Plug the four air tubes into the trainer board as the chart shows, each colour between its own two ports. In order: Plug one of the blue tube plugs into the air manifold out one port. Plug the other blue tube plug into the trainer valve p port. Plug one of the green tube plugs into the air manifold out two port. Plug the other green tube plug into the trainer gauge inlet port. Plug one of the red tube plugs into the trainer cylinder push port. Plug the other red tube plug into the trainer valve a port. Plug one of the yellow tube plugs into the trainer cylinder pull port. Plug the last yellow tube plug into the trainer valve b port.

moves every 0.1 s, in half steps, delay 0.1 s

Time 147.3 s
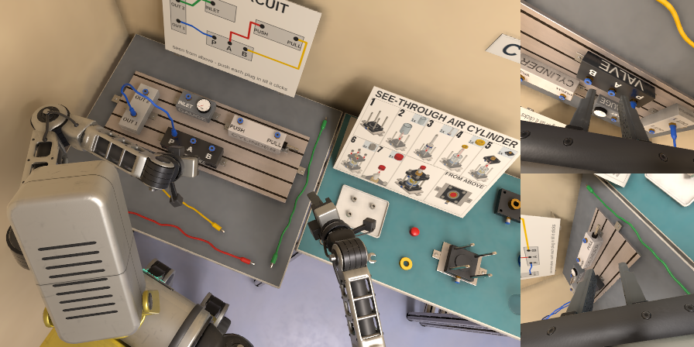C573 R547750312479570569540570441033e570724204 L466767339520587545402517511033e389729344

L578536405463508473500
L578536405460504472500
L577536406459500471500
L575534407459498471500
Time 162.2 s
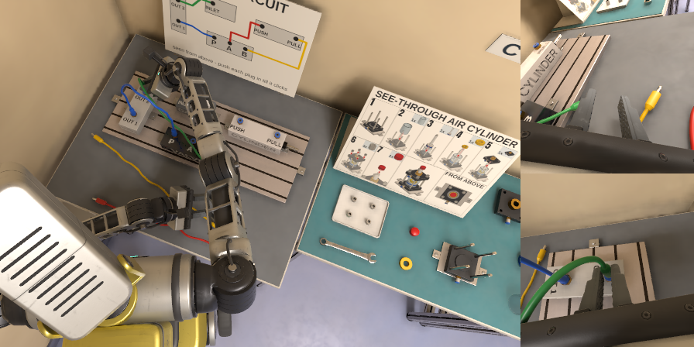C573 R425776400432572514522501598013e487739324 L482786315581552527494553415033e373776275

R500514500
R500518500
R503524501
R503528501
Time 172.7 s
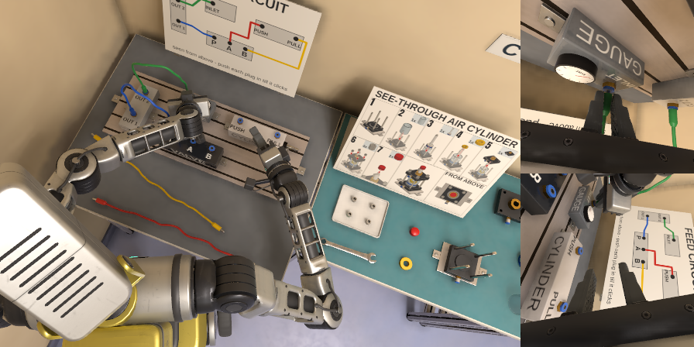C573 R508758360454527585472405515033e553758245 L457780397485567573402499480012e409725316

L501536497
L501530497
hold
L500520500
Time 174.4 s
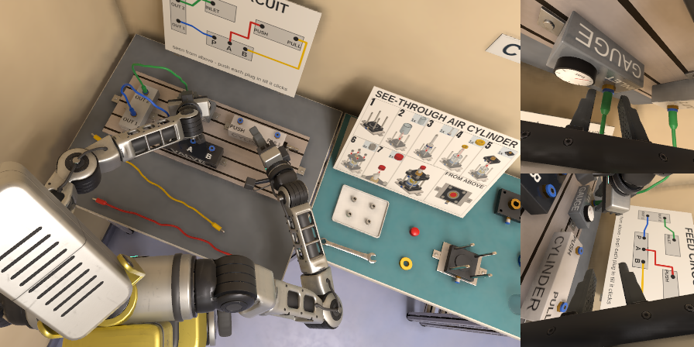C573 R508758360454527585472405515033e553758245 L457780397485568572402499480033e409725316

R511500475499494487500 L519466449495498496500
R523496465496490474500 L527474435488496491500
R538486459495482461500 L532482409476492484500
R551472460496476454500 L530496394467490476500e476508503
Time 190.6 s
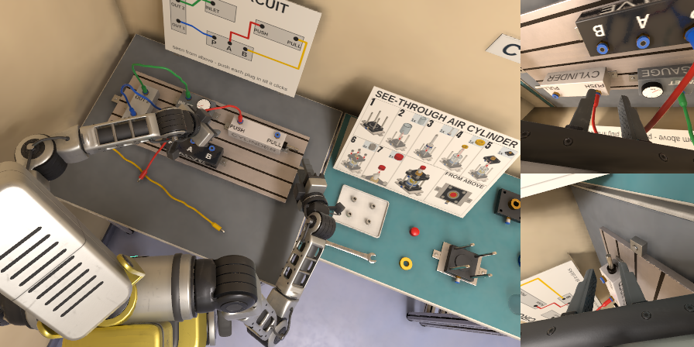C573 R545779346487545589485587454033e521776235 L476765363535588532430502571033e389717320

L382514447459496536500
L386524449460496538500
L391532450462494539500
L405542454462494539500
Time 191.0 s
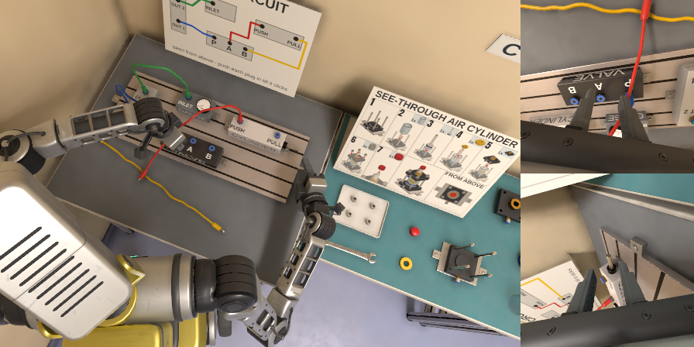C573 R545779346487545589485587454033e521776235 L451768351509599505427503568033e380713320

L421550456461494537500
L446548467467496531500
L468538477477498523500
L486522488488498514500
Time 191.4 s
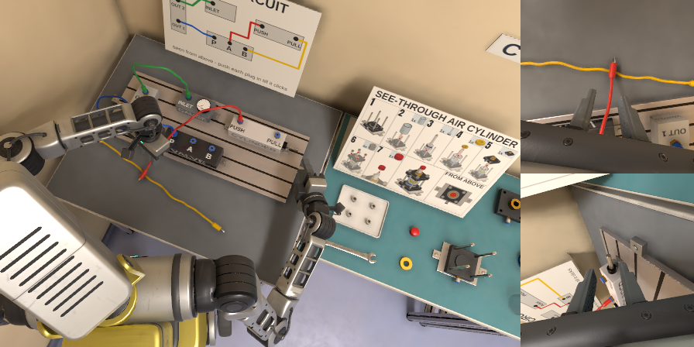C573 R545779346487545589485587454033e521776235 L434777343484596479423501564033e380717320

L495508496
hold
hold
hold
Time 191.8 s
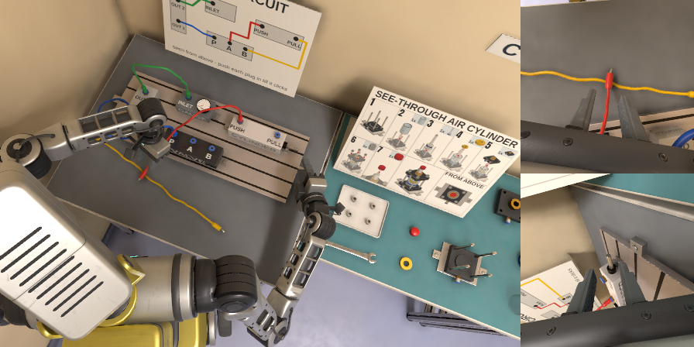C573 R545779346487545589485587454033e521776235 L432780341478594474423500563033e382718320

L510500489
L521498476
L533498462
L541498455
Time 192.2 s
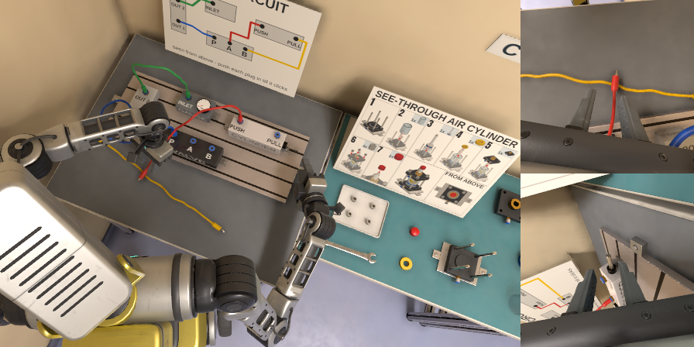C573 R545779346487545589485587454033e521776235 L435780338478594474423500563033e383718320

L535498461
L523498472
L512498486
hold
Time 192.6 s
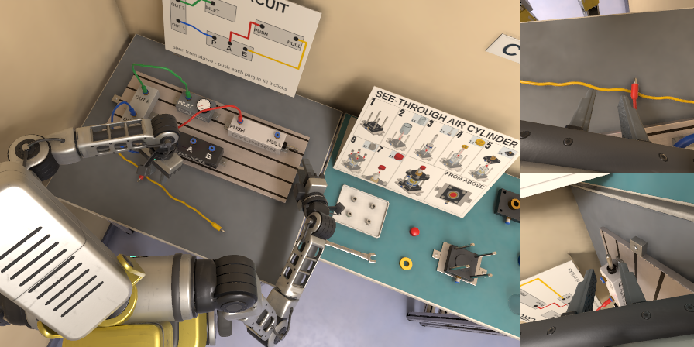C573 R545779346487545589485587454033e521776235 L442779330478594474423500563033e386719320

hold
hold
L500500500500500500540
L500500500500500500540
L500500500500500500540
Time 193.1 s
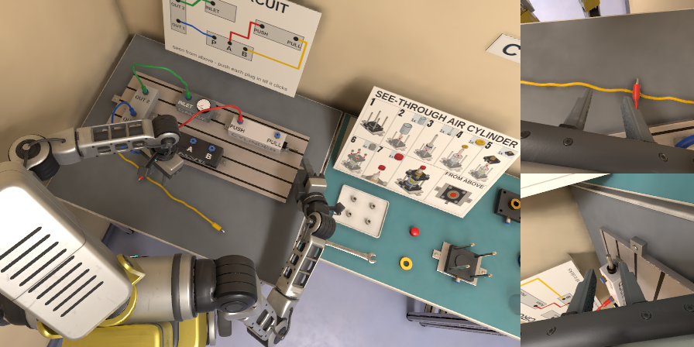C573 R545779346487545589485587454033e521776235 L442779330478594474423500563042e387719320

L500500500500500500538
hold
hold
hold
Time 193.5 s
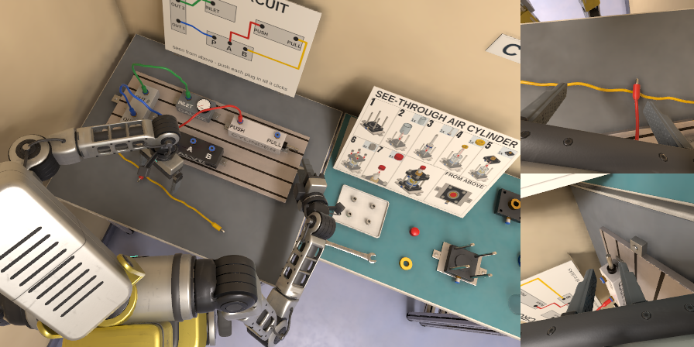C573 R545779346487545589485587454033e521776235 L442779330478594474423500563110e387719320

hold
hold
hold
hold
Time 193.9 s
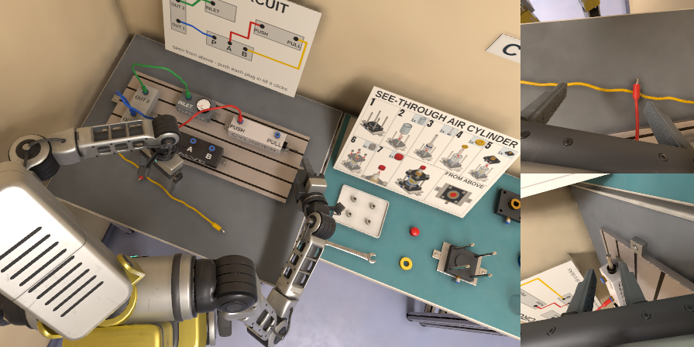C573 R545779346487545589485587454033e521776235 L442779330478594474423500563110e387719320

hold
hold
hold
hold
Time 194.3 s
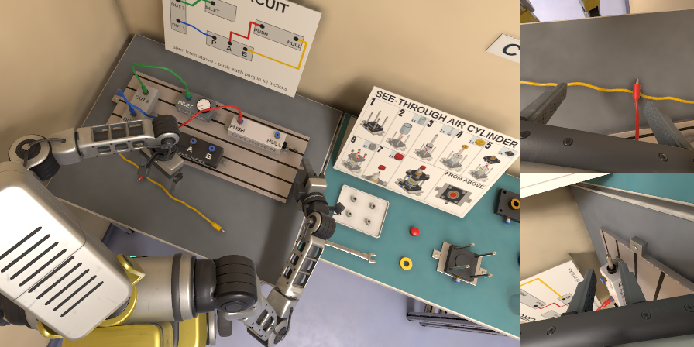C573 R545779346487545589485587454033e521776235 L442779330478594474423500563110e387719320

hold
hold
L479512512500500500460
L460524526502498499460
L447536532502496496460
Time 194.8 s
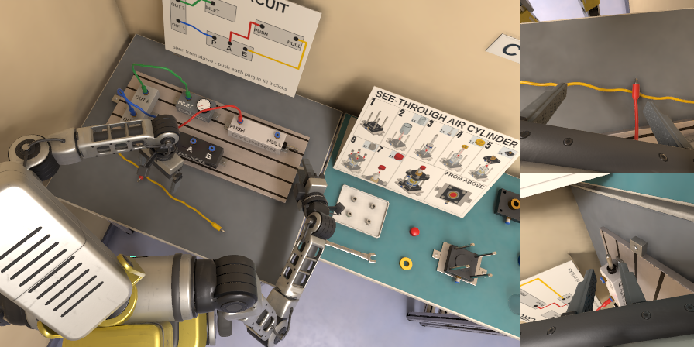C573 R545779345487545589485587454033e521776235 L440780331478594474423500563104e386719320

L445544528502496496460
L456552517502496499464
L473552505502496499500
L485538498
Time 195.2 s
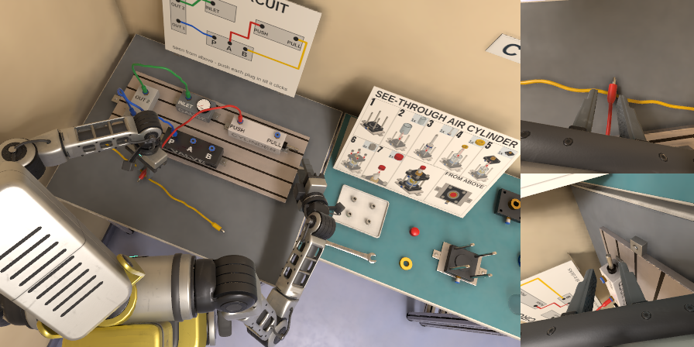C573 R545779346487545589485587454033e521776235 L430788336481595474421500561028e377723319

L493520497
hold
hold
L499500498500500500472
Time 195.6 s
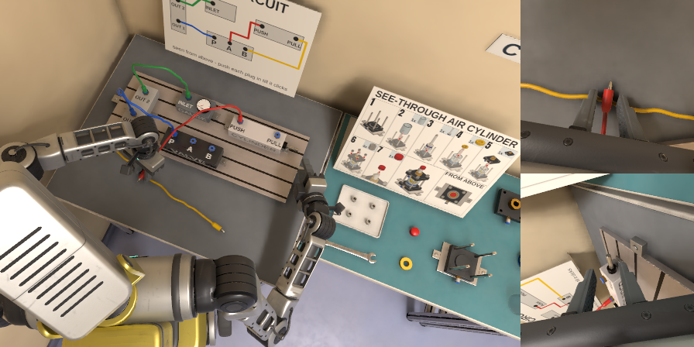C573 R545779346487545589485587454033e521776235 L428795336481595475420500560028e376726318

hold
L500500500
hold
hold
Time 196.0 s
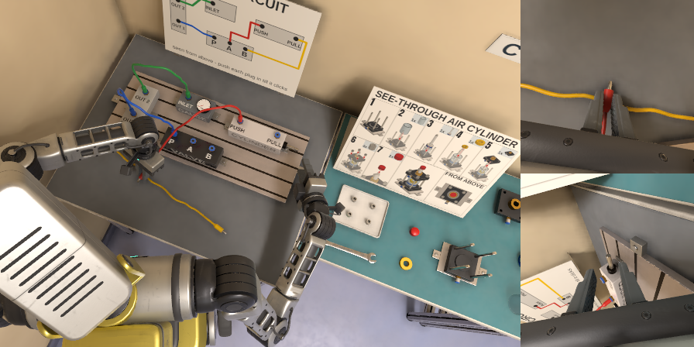C573 R545779346487545589485587454033e521776235 L427795336481595475420500560012e375726318

hold
L503484498507498500500
L508466498518498499500e481486500
L514452496530496496500
L522444494541492494500
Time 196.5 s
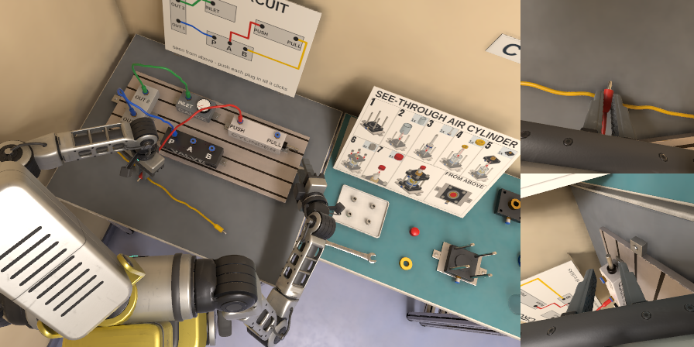C573 R545780346487545589485587454033e521776235 L428791336482596481420497559012e373724318

L532442491546490491500
L542446489546490491500
L551448488546490491500
L558450489547488489500
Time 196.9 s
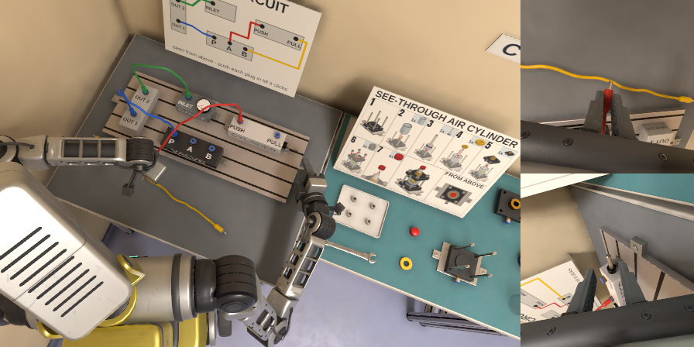C573 R545779346487545589485587454033e521776235 L435779334487598512415483550012e371717319

L566452489546488487500
L569456494546488487500
L573460501545486485500
L573464510543486482500
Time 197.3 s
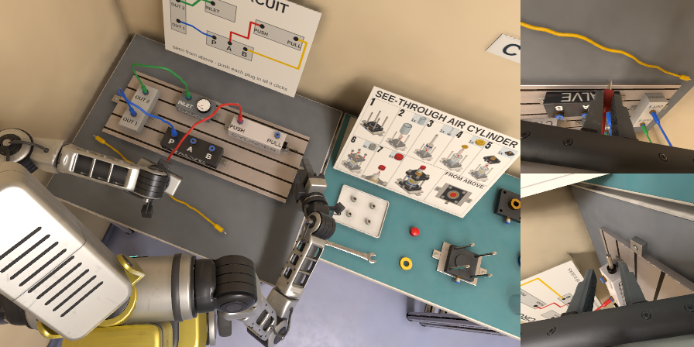C573 R545779346487545589485587454033e521776235 L449768332493589545410475535012e382711321

L570470524541486478500
L562478542539484475500e551506495
Re503504501 L547492567534482471500e528518497
L528508590528482469500e502522499
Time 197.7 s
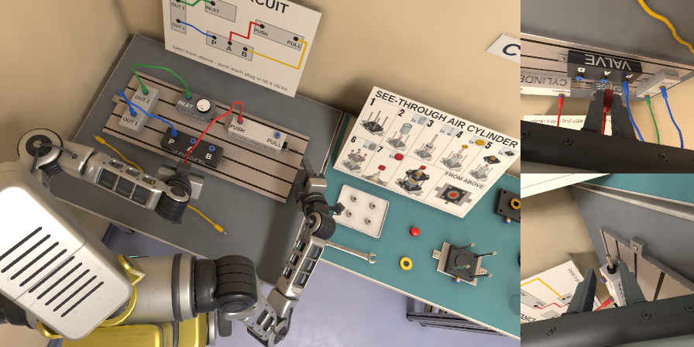C573 R545779346487545589485587454033e522776235 L462762336498574567404480519012e397710320

L504528600517486474500e484524500
L484544595506490483500e472532500
L480548568e472526500
L483544538
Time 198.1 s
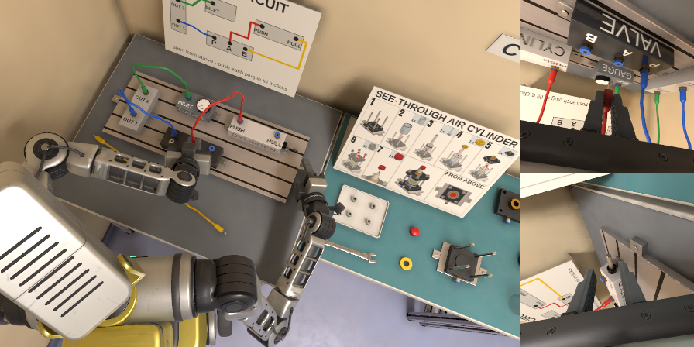C573 R545779346487545589485587454033e522776235 L466767357502561579400499504012e395716320

L492528514499500498500
hold
L498502501500500500500
hold
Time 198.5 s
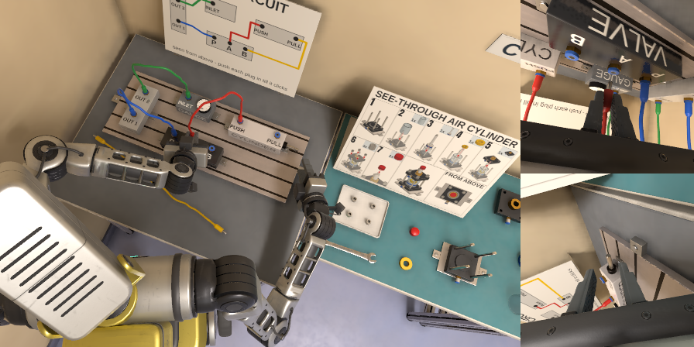C573 R545779346487545589485587454033e522776235 L464773362503561579400500504012e393719320

hold
L499506498496500500500
L501512497
L501512497496500500500
L501510497
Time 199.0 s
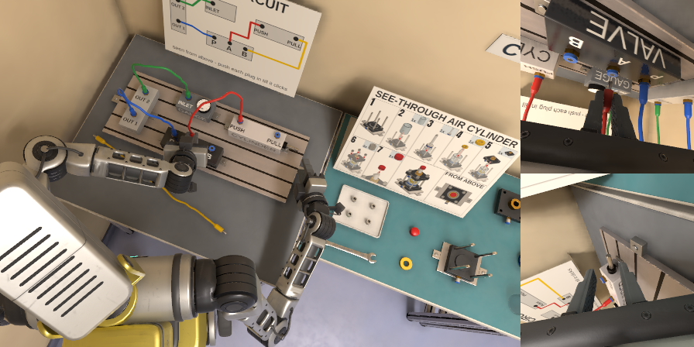C573 R545779346487545589485587454033e522776235 L464774362503563578400500504012e393719320

L500510500
L500512500
L500514500
L500518500
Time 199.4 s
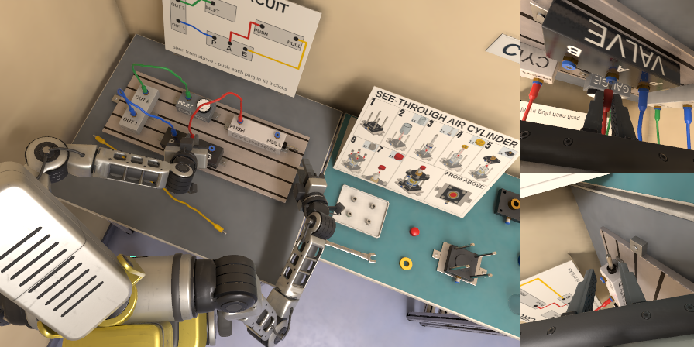C573 R545779346487545589485587454033e522776235 L464776362503564577400500504012e394720320

L502522499
L502526499
L502530499
L501536497
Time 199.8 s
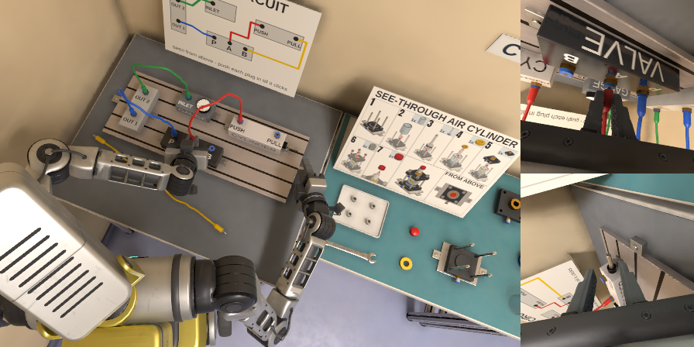C573 R545779345487544589485587454033e522776235 L464779361503562578400500503012e394722320

L501530497
hold
L502520499
L503508501
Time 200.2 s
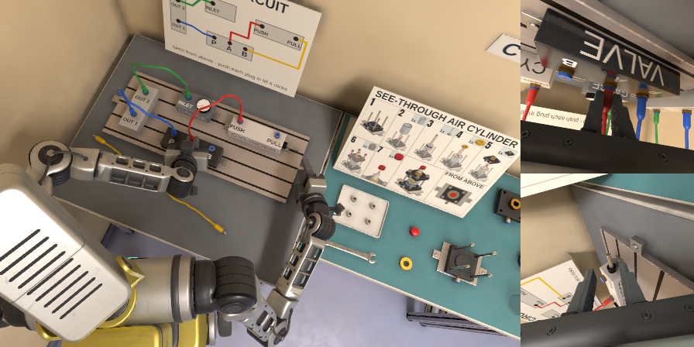C573 R545779345487544589485587454033e522776235 L464780361503561579400500503012e394722319

L503502501
L503498501
hold
hold
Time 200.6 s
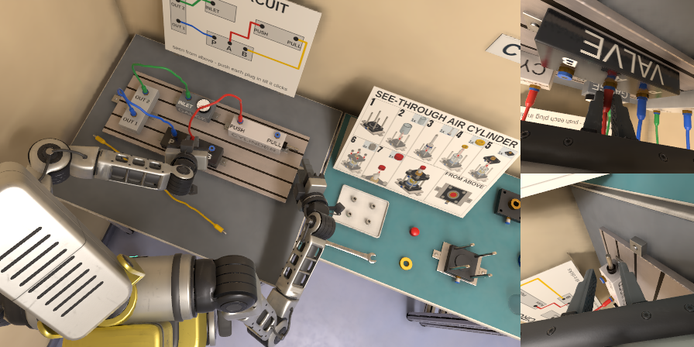C573 R545780346487545589485587454033e522776235 L464780362503564577400500504012e394722320

L503498501500500500521
hold
L500498500
hold
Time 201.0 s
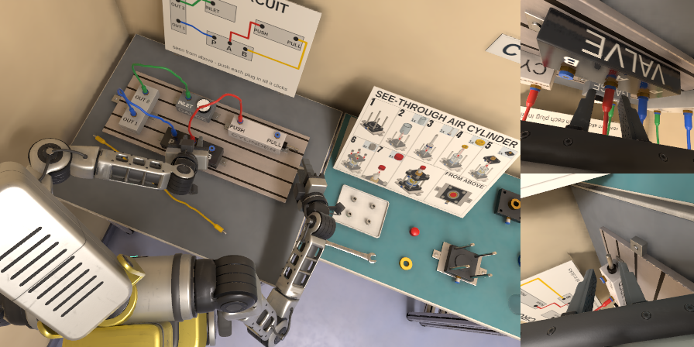C573 R545779346487545589485587454033e522776235 L464779362502564577400500504033e394722320

L499490487
L499474463
R490490503496500500500 L498464454
R474474511487500498500 L498468462
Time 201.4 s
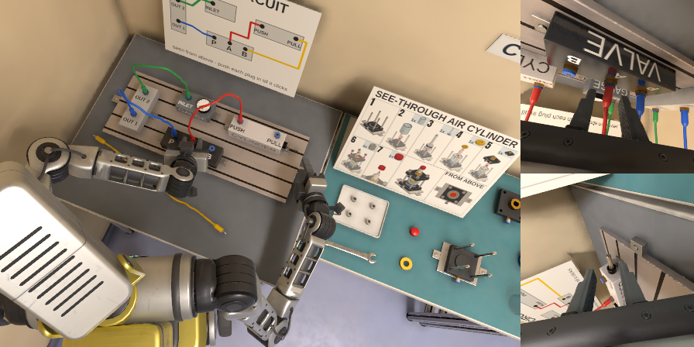C573 R545779346487545589485587454033e522776235 L464777358503564577400500504033e394720320

R455454522475500494500 L497468460e498492501
R438434530467502492500 L498458450e501484502
R439430527467504492500 L497458448e507464503
R453446519473504493500 L499466459e511458503
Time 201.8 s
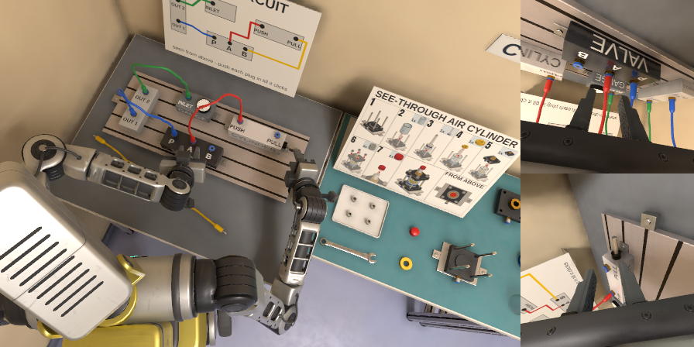C573 R538772349489556582487581443033e529776246 L464770350503564577400500504033e393717320

R472468512483502494500 L499480475
R489486504492500498500
hold
hold
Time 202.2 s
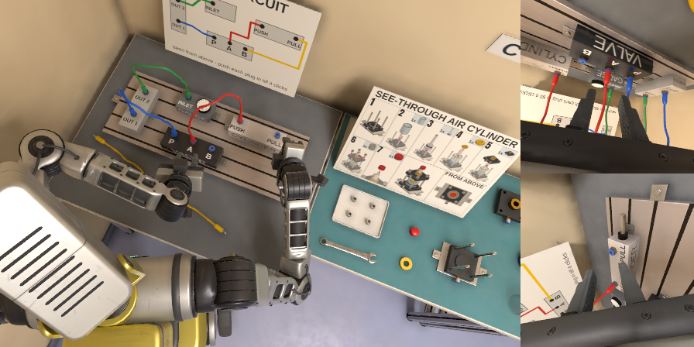C573 R529762353494570572489571430033e537773261 L463763342503564577400500504033e395711321

hold
B500500497
B501500488
B501500476
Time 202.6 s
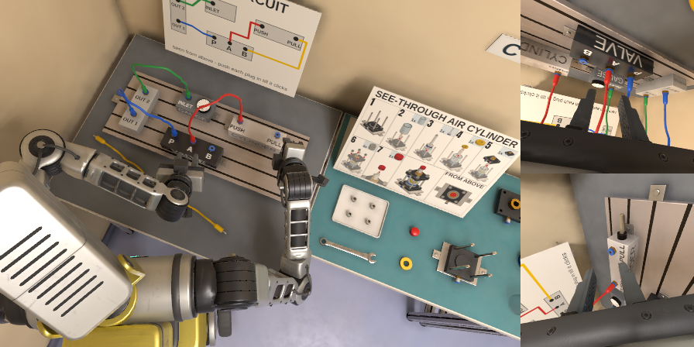C573 R529762352494570571489570430033e537773260 L464763342503564577400500504033e395711321

L502500499 B502500463
R502500499 L502500499 B503500452
B503500442
R502500499 B503500434
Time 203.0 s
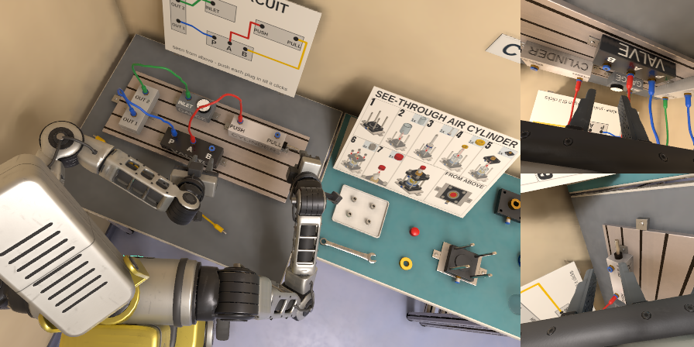C573 R543762342502570572480571432033e539773251 L476763340512564576401500516033e404711326

L502500499 B504500429
R502500499 B504499426
B504499424
B504500425
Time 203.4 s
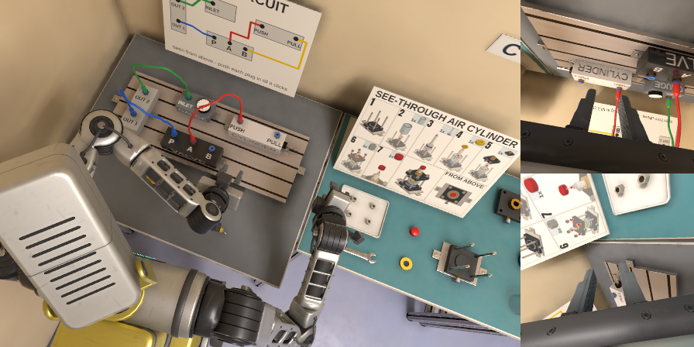C573 R563762319518570569466571438033e539773233 L498764332529564571407500537033e424711334

B504500429
B503500436
B503500444
B502500453
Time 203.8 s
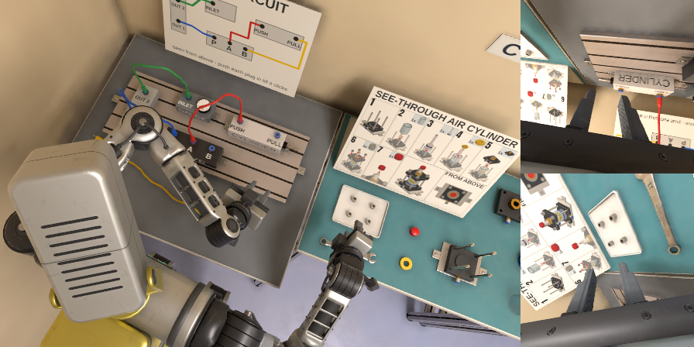C573 R577762294532570564454571446033e535773214 L516764320543564564417500556033e444711338

B502500464
R499500503 L498500501 B501500476
B501500489
R499500503
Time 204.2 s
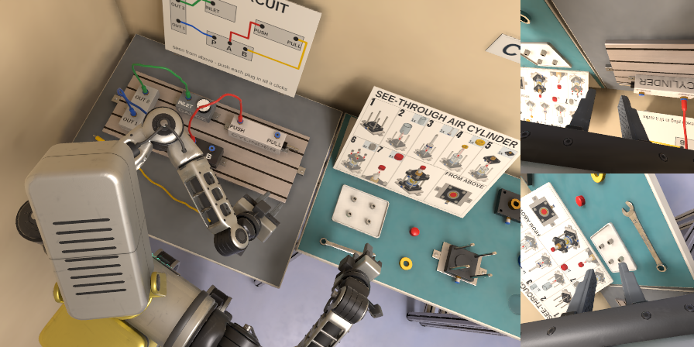C573 R582762282538570561449571451033e532773205 L523764314549564559423500564033e456711338

hold
hold
L500500500
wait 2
L490492499490498499500
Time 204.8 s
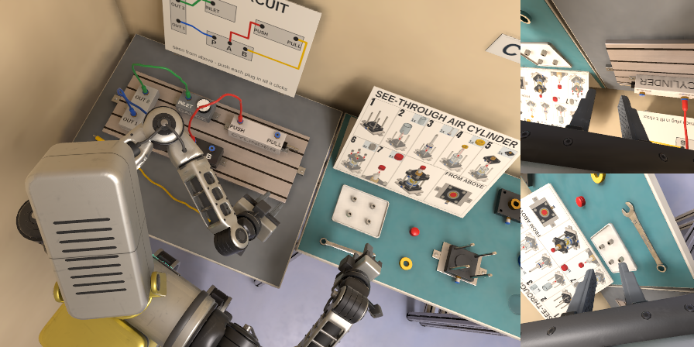C573 R582762283538570561449571451033e532773205 L523763314549564559423500564033e456711339

L482480497480494498500
L479460501468488498500
L482440506457482498500
L487420513452480498500
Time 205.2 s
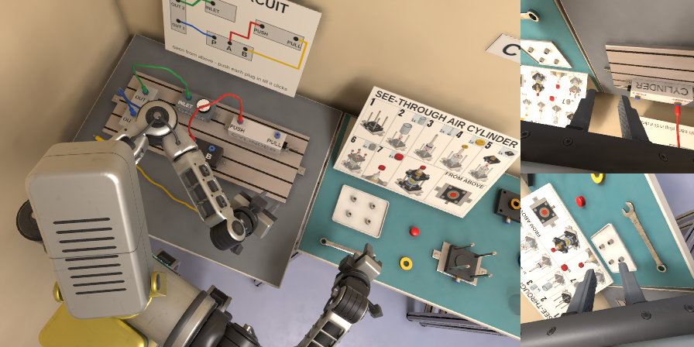C573 R582762283538570561449571451033e532773205 L520759314547571552420509559033e451711342

L487408517454480497500
L489402521454478497500
L487400522454476497500e469486518
Re500500500 L485404523454474497500
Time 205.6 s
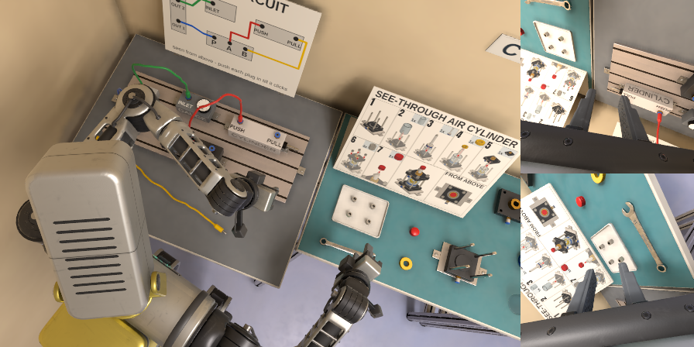C573 R582762283538570561449571451033e532773205 L517740317542585531413529539033e442706349

L480416521455474499500e475484513
Re505506501 L476432519458474499500e464470514
L470446516458472499500e456472517
L461476509458470499500e459508517
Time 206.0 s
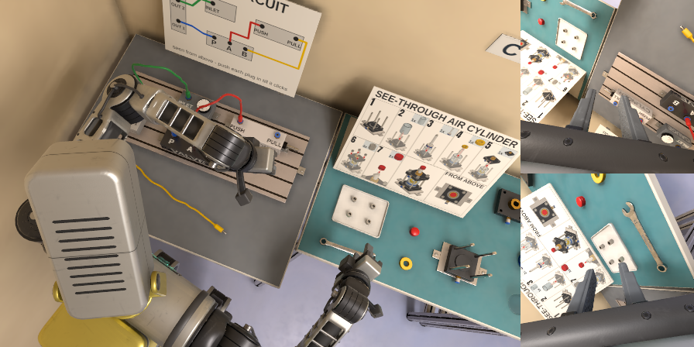C573 R582762283538570561449571451033e531772205 L513721322540591509409539510033e436702352

L455500503458470499500e456532519
L447534497458470499500e440552524
L441560491459470501500e430568519
L441582484463472501500
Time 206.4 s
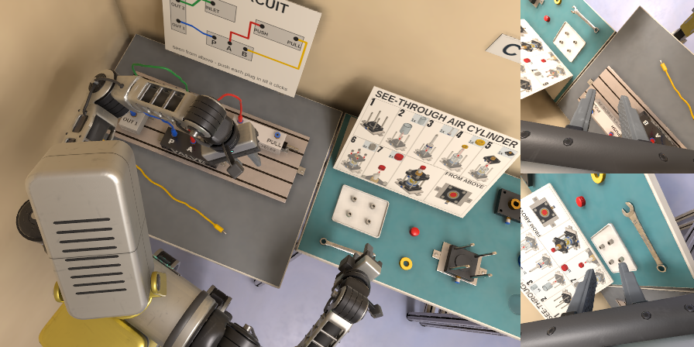C573 R582762283538570561449571451033e532773205 L505719323541591491410538481033e425708356

L443596478467474499500
L446602476469476500500
L450604474472478500500e415588478
L456606473474478499500e416584468
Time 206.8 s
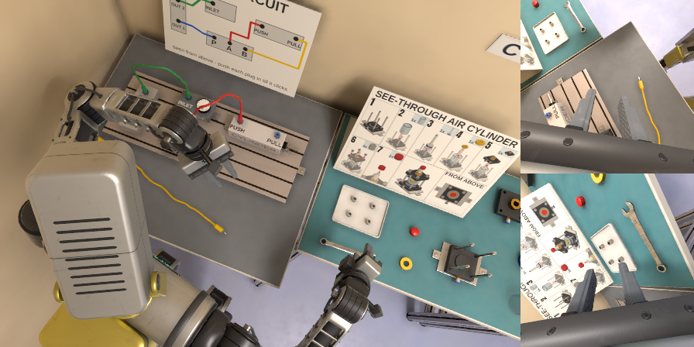C573 R582762283538570561449571451033e532773205 L490740318545585474418529450033e406726357

L460606472474480499500
L462606471474480499500
L467608471474478499500
L474608469473476497500
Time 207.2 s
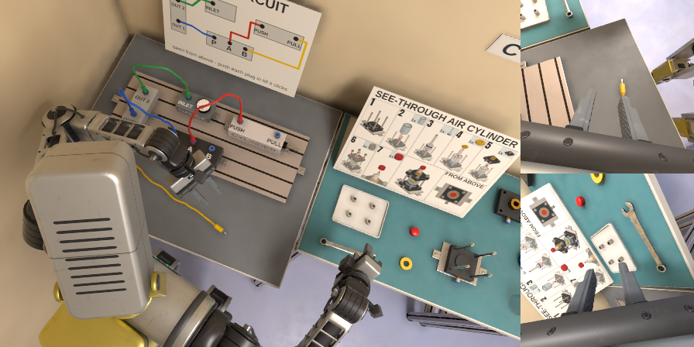C573 R582762283538570561449570451033e532773205 L482763312551579466428517433033e387742349

L482602469471476499500
L492574475476478498500
L501544483482484497500
L505520492489492497500
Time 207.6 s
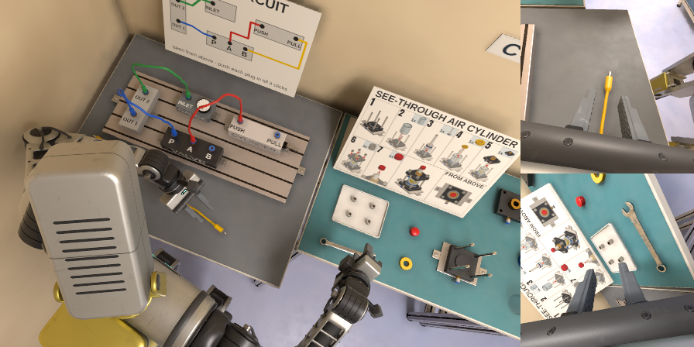C573 R582762283538570561449571451033e532773205 L478784306558571460441503420033e374750338

hold
hold
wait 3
L500498500
hold
